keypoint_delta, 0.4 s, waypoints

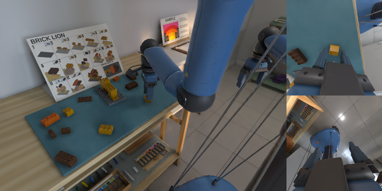R 510 448 737, 0 100 0, 98 0 21, 94. L 32 494 701, 0 100 0, 21 0 -98, 45. Camera 539, 1 58 81, 100 -2 0

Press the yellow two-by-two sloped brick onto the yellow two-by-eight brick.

R500500500 L500515500
